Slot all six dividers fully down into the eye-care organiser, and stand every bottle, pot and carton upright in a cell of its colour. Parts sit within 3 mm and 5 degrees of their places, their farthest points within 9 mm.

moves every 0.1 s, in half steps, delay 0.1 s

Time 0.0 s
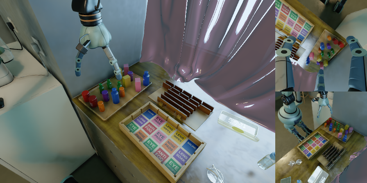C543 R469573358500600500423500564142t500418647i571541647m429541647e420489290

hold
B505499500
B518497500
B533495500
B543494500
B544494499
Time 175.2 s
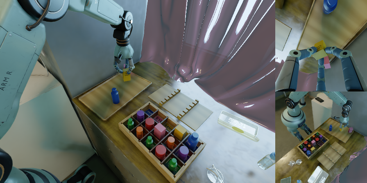C543 R485613407498600503429496570027t500478647i518510646m481511647e449513337

R549498423498534500500t500507497
R549500423498536500500
R549500425498536500500
R549500425500534500500
R551500423500536500500
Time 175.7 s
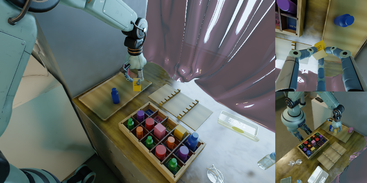C543 R499613386499600504456496590027t500478646i518510646m481511646e453506326

R551500423498536498500
R549500423498536498500
R549500423500536500500
R549500425500534500500
R549500425498534500500
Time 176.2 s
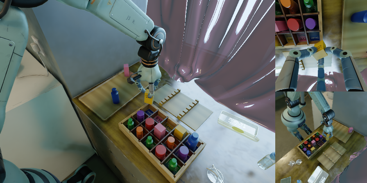C543 R514613363501600504492496600027t500478646i518510646m481511646e457502315

R549500425498536500500
R549500423498536500500
R549500425500534500500
R542502435500530498500
R533504450498524498500
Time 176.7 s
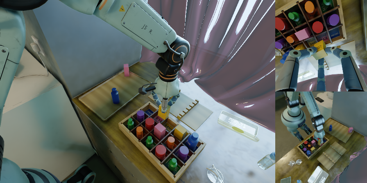C543 R526613345501600504522496597027t500478646i518510646m481511646e461501310

R520508469498516500500
R511512483
R504510496
R500504500
hold
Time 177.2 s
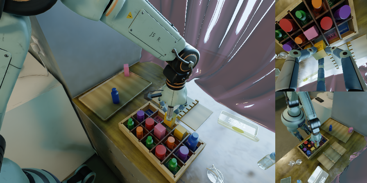C543 R530615339502600503531497595027t500478646i518510646m481511646e464502308

hold
R500500500
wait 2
R500510500500500498500t500505498i495496498m506494497
R498522502498500498500i497497499m505495498
R498532502t500504499i498498499m505496498
R500536500498500498500m504496498
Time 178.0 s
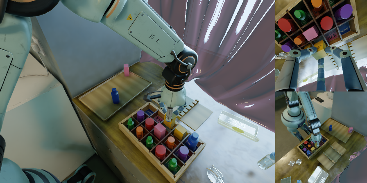C543 R530617339503600502531497595027t500478646i518510646m481510647e464503309

R500532498t500504499i498498499m504497498
R498526500t500503499i499499500m503497499
R498516500t500501500i499500500m501499500
R500510500t500499500i501501500m499500500
R500508502t500497500i503502500m497501500
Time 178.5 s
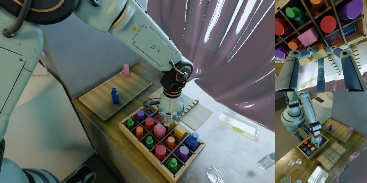C543 R530625339503600501531498595028t500477647i519510647m481511647e467506311

R498506504t500496500m497502500
hold
Rt500499500i502501500m498501500
hold
hold
R500482500500498500500t500498500i503502500m498502500
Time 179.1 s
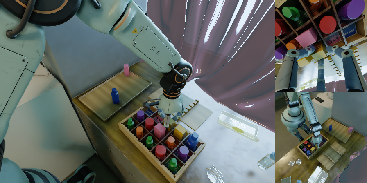C543 R529626339503600501531498595037t500473647i522513647m477513647e468507311

R498462504
R491448517500494500500
R484446535500486500500
R472466560500476500500
R463488579498468500500
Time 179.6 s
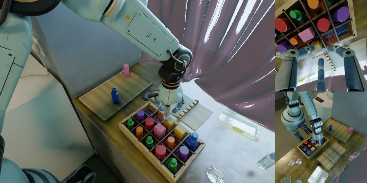C543 R528616343503600501526498597042t500471647i525514647m475515647e463503310

R460498589498464500500
R456500593500462502500
R456500593500462502500
R456500593500462500500
R458500593500464500500
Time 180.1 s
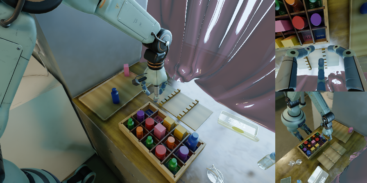C543 R515614369503600501488499599042t500471647i525515647m475515647e458506321

R456500593500464500500
R456502593502462500500
R456502593502462500500
R456500595500462500500
R458500593500462500500
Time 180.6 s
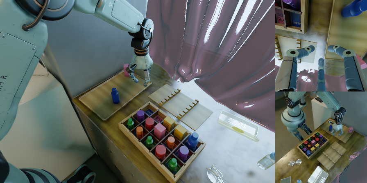C543 R504615392502600502458500591042t500471647i525515647m475515647e456511330

R458500593500462500500
R456500593500464500500
R456500595500462500500
R456500593502462500500
R458500591502464500500
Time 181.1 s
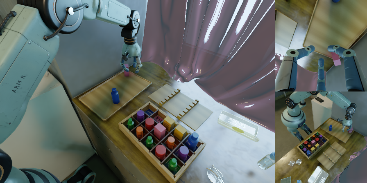C543 R492614418502600501428501570042t500471647i525515647m475515647e453524344

R460502589500466500500
R468508570500472500500
R477512552502480500500
R488514527502490500500
R497518510502496500500
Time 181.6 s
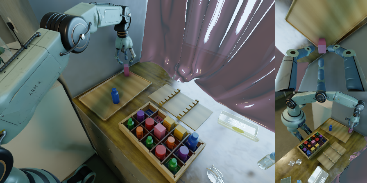C543 R482616438501600501412500547042t500471647i525515647m475515647e449544357

R500512502
R500504500500500500500
hold
hold
hold
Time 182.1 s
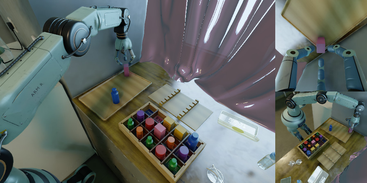C543 R481618440501600502411500545042t500471647i525515647m475515647e449546358

R502510500
R502520500
R500526500
R500528500t500506500i495497500m505497500
R500524500
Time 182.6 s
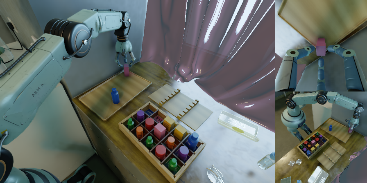C543 R482622440501600502411500545042t500471647i525514647m475515647e449547359

R500514500t500506500m505497500
R500506500t500507500i495497500m506496500
Rt500501499i500500499m506496499
Rt500504498i496498498m504497498
Rt500507496i492495496m508495495
Rt500509496i490494496m509495495
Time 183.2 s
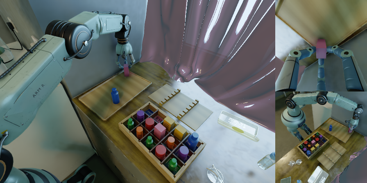C543 R482625440501600502411500545030t500477647i521512647m481511648e449548359

Rt500507497i493495497m507496496
R500498500t500505499i494496498m505497498
R500486500
R502470498500498500500t500506498m506496498
R505444488500496500500
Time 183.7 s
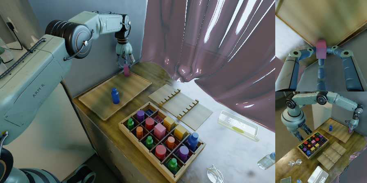C543 R482624440501600502411500545029t500478647i520512646m481511646e449548359

R510428475500494500500i493495497
R521440453500490500500m507496497
R528470432500486502500
R535488416500484502500i492494497
R538496409500482500500t500507497m508495496
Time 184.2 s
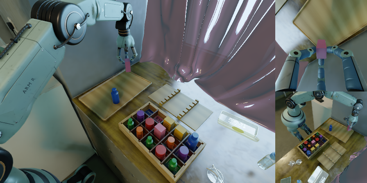C543 R486611430501600503407500538029t500478647i520512646m481511647e451531350

R542498405498480500500i491494496
R542500405498480500500
R540500405500480500500
R540500403500480500500
R542500403498480500500
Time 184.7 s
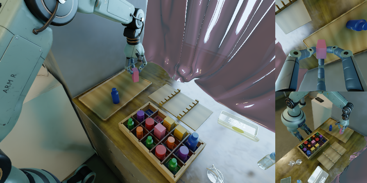C543 R497610404500600503402499520029t500478647i520512646m482511646e454514335

R540500407498482500500
R540500407498482500500
R540500405498480500500
R540500405500480500500
R542500403500480498500
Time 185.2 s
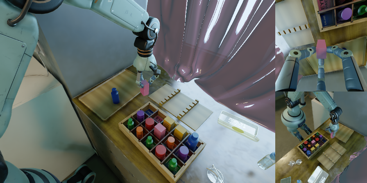C543 R508610378499600503400499502029t500478647i520512646m482511646e456505322

R542500407498480498500
R539500413498482500500
R533504424498484500500
R524512440498488500500i492493496
R514516465498492500500
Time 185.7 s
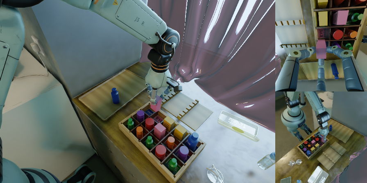C543 R519611354499600503401499484029t500478647i520512646m482511646e459501312

R507516484
R504510494
hold
hold
hold
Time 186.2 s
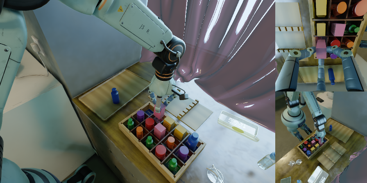C543 R521614348498600502402499481029t500478647i520511646m482511646e460502311

hold
R500510502500500498500t500506498i493495497m505497498
R498522502498502498500i494496497m503497499
R498532502498502498500t500505498i495496498m502498499
R500536502498500498500
R498534500t500504498i496496498
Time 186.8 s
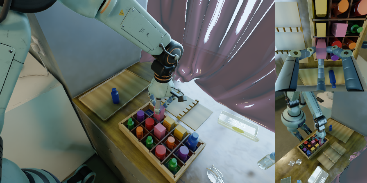C543 R521618349500600501402500481029t500478647i520512646m481511647e462503313

R500526500t500503499i497497499m502499499
R500518500t500501500i499499500m501500500
R500510500t500499500i501501500m499501500
R498506502t500497500i503502500m497502500
R496504504t500496500i504502500m496502500
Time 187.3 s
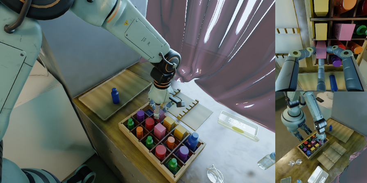C543 R521624349500600501402500481031t500476647i521512647m480512647e464506314

hold
R500500500i501500500
hold
Rm499500500
R500498500
R500484500
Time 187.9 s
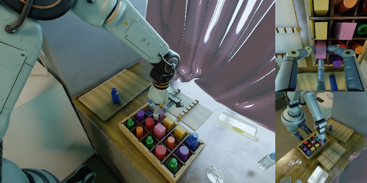C543 R521625349500600501402500481039t500473647i524514647m477514647e464506315

R498468500
R494446504500502500500
R487434509500506500500t500505500i495498500m504498500
R469450520500514500500t500504499i496498499m504498499
R448478533500522500500t500504500i496498500m504498500
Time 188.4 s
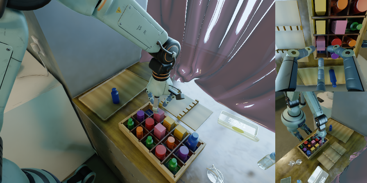C543 R519614350500600501401501483038t500474647i523513647m477513647e459501312

R431494547500528502500t500503499i497498499m503498499
R419500551500532502500t500501500i500499500m500500501
R413500556500534500500i500499500m500500501
R413500556500536502500t500499500i500500501m499500500
R413500556500536502500i500501500m500500499
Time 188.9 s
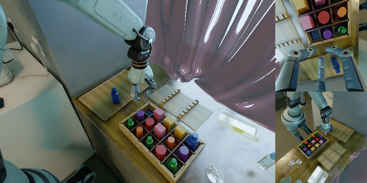C543 R500611362501600500401501510029t500478646i520511646m480512647e449497314

R413500556500536502500
R413500556500536502500
R419500551500534502500
R438502540500526502500
R458506527500518502500
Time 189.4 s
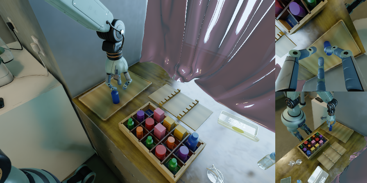C543 R477611377501600499409501542030t500477646i520512646m480511646e442496317

R477512516
R490514507500504502500
R498510502
R500502500502500500500
hold
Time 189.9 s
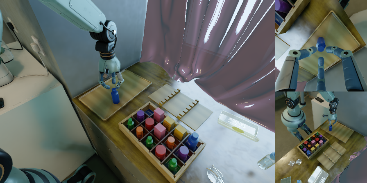C543 R470614381500600499414500550030t500477646i520512646m480511646e441497320

hold
hold
R502510500
R502520500
R500530500
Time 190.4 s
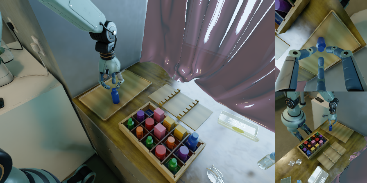C543 R471615381500600500413500550030t500477646i520512646m480511646e441498321

R500532500t500505500i496498500m503498500
R500524500498500500500
R500516500t500505500i496498500m503498500
Rt500505500i496497500m504498500
Rt500505500i496497500
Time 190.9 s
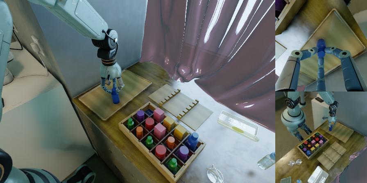C543 R471621381500600499413500550021t500482646i516510646m483510646e443500324

Rt500499500i501500500m504498500
Rt500502499i497498498m502499499
R500498500t500507496i491494495m507496496
R500484500t500509496i489493495m508495495
R504466498i490494495
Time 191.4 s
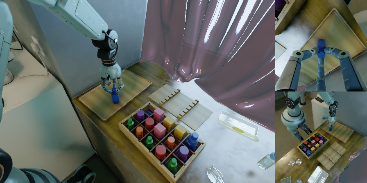C543 R471621381500600499413500550018t500484646i515509646m485509646e443500324

R515444491
R531430484i490494495m509495496
R552452471t500509496i489493494m510494495
R574480459t500510495i488492493m511494494
R589494454t500511495i487492493m512493494
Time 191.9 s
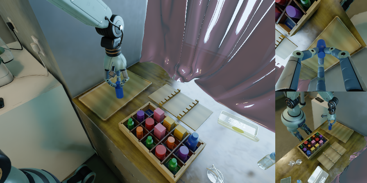C543 R479608376499600499413500550017t500484646i514509646m485508646e442495317

R595498450
R595500448
R591500450i487491493
R581502455
R564504464
